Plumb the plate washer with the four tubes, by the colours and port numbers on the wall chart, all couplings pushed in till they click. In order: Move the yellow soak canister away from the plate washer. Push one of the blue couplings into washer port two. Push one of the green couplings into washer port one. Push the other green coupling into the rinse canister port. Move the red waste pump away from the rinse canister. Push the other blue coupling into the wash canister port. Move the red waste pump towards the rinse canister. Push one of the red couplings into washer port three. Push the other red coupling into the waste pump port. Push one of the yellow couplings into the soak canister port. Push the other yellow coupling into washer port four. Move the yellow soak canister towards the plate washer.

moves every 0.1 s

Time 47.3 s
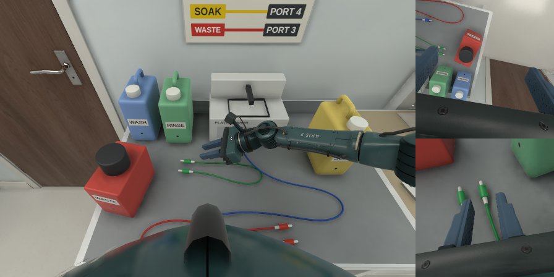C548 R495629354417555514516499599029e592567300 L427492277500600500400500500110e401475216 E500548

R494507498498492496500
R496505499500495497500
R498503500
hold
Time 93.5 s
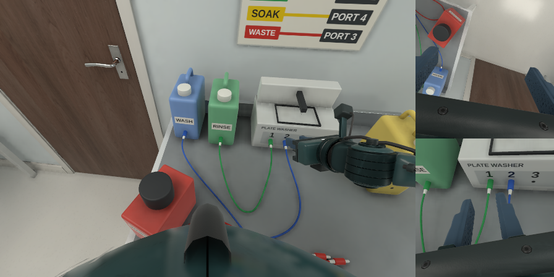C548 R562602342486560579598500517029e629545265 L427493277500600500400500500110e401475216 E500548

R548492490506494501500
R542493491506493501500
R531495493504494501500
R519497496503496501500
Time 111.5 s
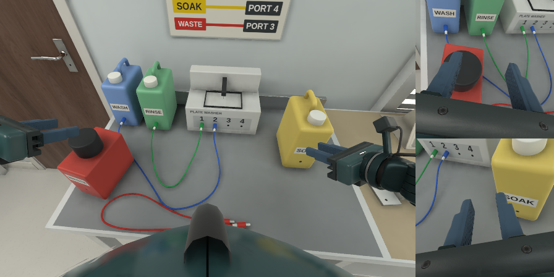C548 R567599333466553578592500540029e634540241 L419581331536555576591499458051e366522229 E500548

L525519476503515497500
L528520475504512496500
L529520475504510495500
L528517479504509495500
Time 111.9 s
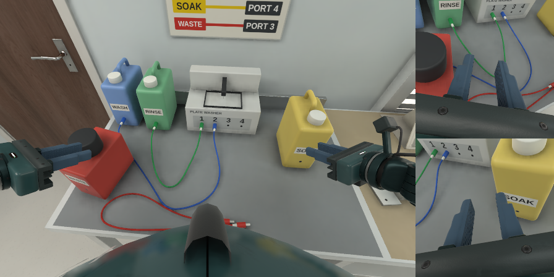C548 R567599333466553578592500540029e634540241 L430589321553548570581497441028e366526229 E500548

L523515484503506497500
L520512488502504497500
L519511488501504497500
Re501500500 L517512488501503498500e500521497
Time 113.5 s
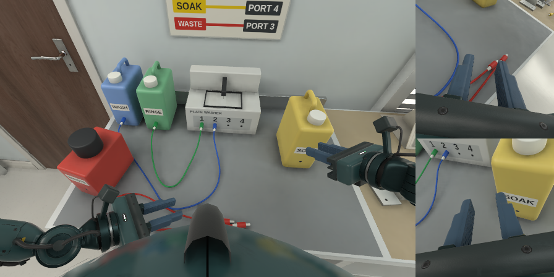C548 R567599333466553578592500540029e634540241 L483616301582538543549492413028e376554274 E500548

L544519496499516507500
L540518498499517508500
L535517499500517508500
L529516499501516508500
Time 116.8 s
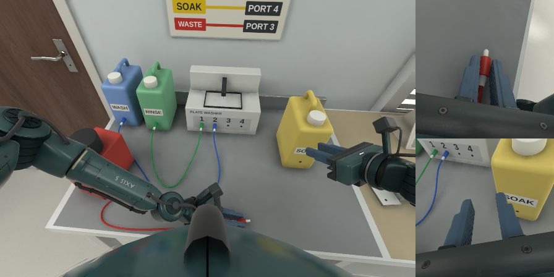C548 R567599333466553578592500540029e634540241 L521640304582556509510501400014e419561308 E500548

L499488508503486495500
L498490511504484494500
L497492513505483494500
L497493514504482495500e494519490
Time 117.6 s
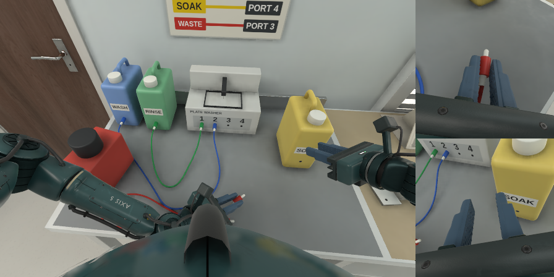C548 R567599333466553578592500540029e634540241 L518631316573541555557508418014e416571302 E500548

L497490528499482497500
L497489533497482497500
L498489536496482498500
L500489541495483498500
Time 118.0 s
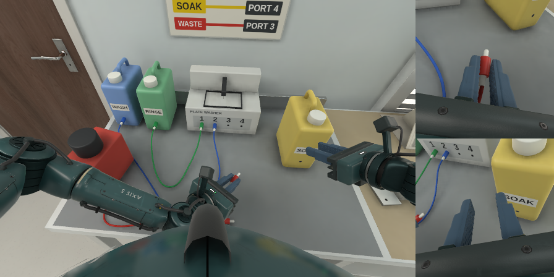C548 R567599333466553578592500540029e634540241 L517627330557541571577503437014e419573303 E500548

L501491545494483498500
L502494548494483499500e521492510
L502496550494483501500
L503500551494483502500
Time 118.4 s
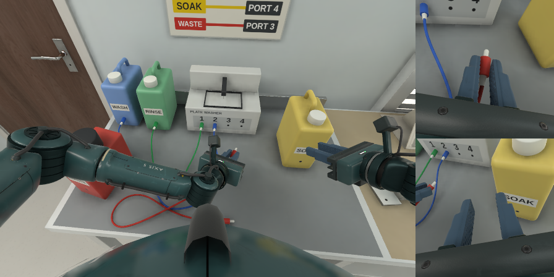C548 R567599333466553578592500540029e634540241 L518623351538546580591497459014e428570306 E500548

L503506550494483502500
L502511546494484503500
L501514540494485504500
L501515531496489503500
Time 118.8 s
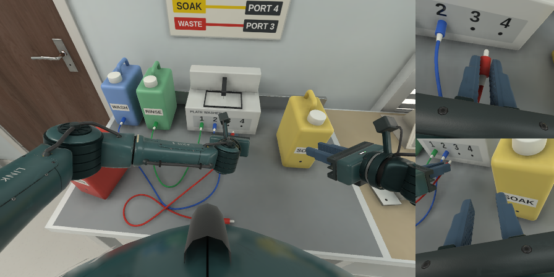C548 R567599333466553578592500540029e634540241 L518627372515555582599498483014e443570308 E500548

L502514522497492502500
L501511513
L500507506499499501500
hold
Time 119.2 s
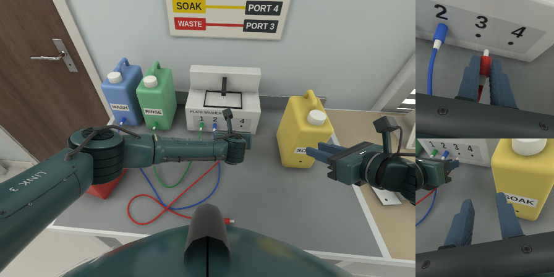C548 R567599333466553578592500540029e634540241 L518632378508557581600500491014e451571307 E500548

L500500501
hold
hold
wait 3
L499501502
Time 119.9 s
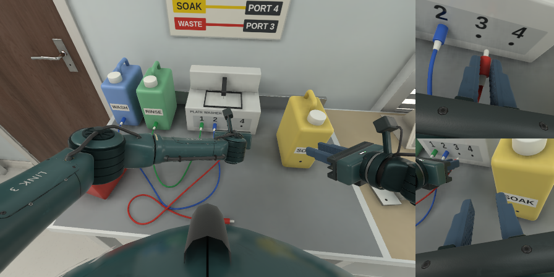C548 R567599333466553578592500540029e634540241 L518632379508558581600500490014e451571307 E500548

L497502505500499500500
L494504509
L494504511500499500500
L495503512
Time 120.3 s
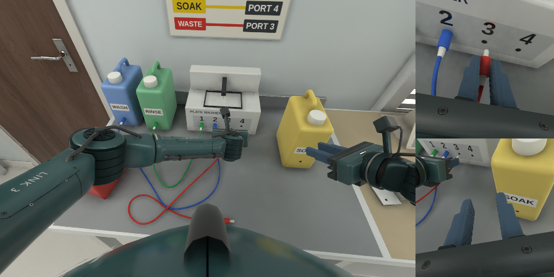C548 R567599333466553578592500540029e634540241 L516633382507558582600500492014e452572306 E500548

L498501511
L499500511
L501500511
L501500512
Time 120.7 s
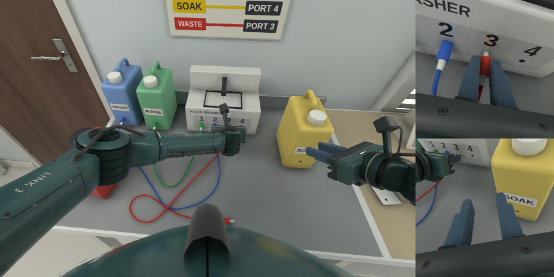C548 R567599333466553578592500540029e634540241 L516634386507558581600500492014e454571306 E500548

L501500513
L501500513
L501500513
L500500509
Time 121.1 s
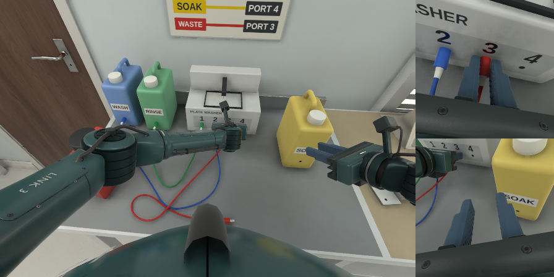C548 R567598333466553578592500540029e634540241 L516634389506559581600500492014e457571306 E500548

hold
L500500504
L499500499
L499500498
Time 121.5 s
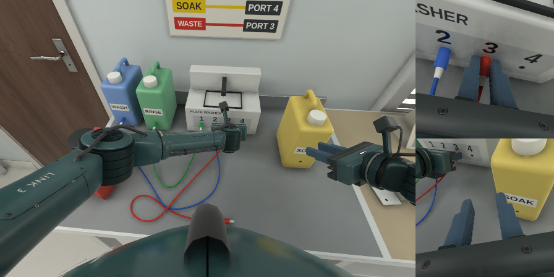C548 R567599333466553578592500540029e634540240 L516634388507558581600500492014e455571305 E500548

L500499498
hold
hold
L500499499500499500515
L500499500
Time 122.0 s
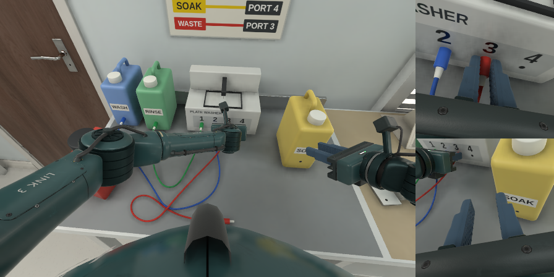C548 R567599333466553578592500540029e634540240 L516634388506558581600500492014e456571306 E500548

L499496498
L499492495
L498487489501502500500
L498484483503505499500
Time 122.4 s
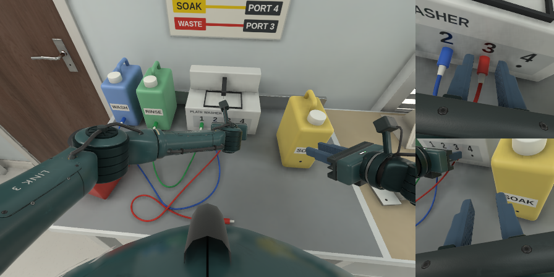C548 R567599333466553578592500540029e634540240 L515630386507557582600500491029e452570307 E500548

L495483479505508498500e468492506
L494484476507510498500
L493488473508513497500
L493493470508515496500
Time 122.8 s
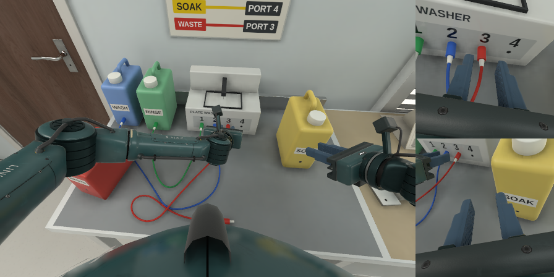C548 R567599333466553578592500540029e634540241 L513624376522549585597498476029e436568308 E500548

L491497467508516495500
L490501463507516495500
L489504459505517495500
L489506457503517495500
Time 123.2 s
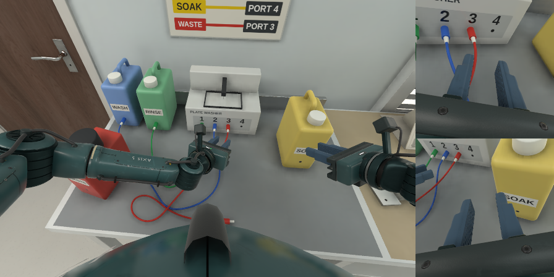C548 R567599333466553578592500540029e634540241 L509624359545538580588495453029e418571303 E500548

L491508457502518496500
L493509458501518496500
L494508460500518497500e473501484
L494507462500518498500
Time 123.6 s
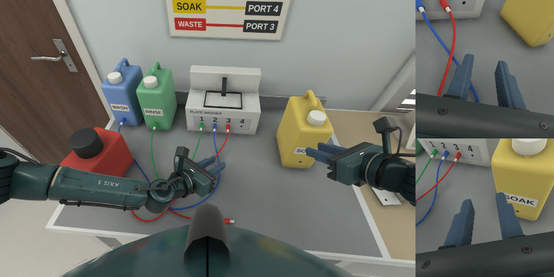C548 R567599333466553578592500540029e634540241 L506628340567535565572492431029e404573295 E500548

L495504465500518499500
L496503467500519500500
L497501469500519501500
L496500470500518502500
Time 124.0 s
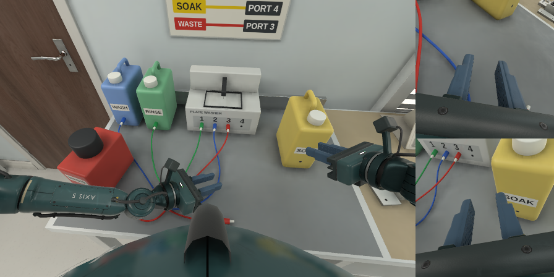C548 R567599333466553578592500540029e634540241 L504630325582536544550491414029e395572289 E500548

L496499472500518503500
L496499474501518504500
L496499476501517505500
L495499477501517507500
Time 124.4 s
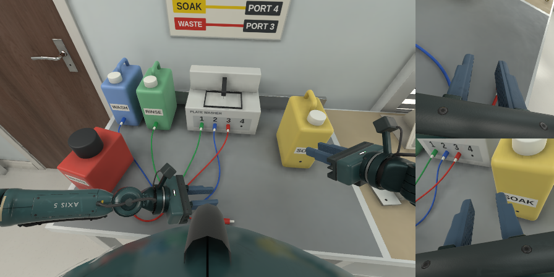C548 R567599333466553578592500540029e634540241 L502630313589541521526493404029e389575280 E500548

L497500479502516508500
L498501482503515509500
L499504485502514509500
L500505490502511508500
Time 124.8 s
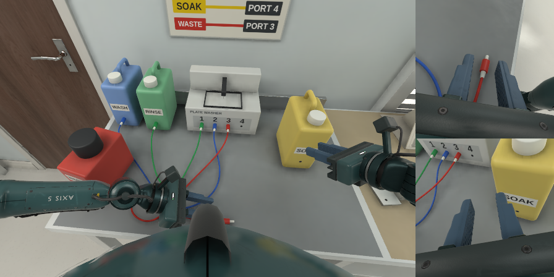C548 R567599333466553578592500540029e634540241 L500630306585552502504498400029e389571283 E500548

L501505494502507506500
L501503496501504503500
L501502498500502502500
hold
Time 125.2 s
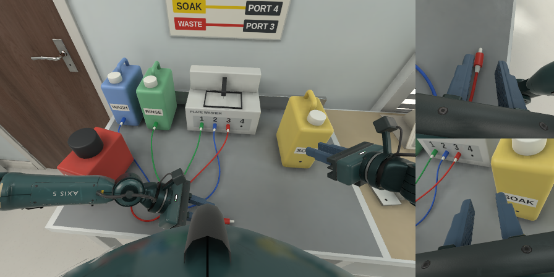C548 R567599333466553578592500540029e634540241 L501632304582557497497500400029e391569286 E500548

L500500500
hold
hold
hold
L504505501
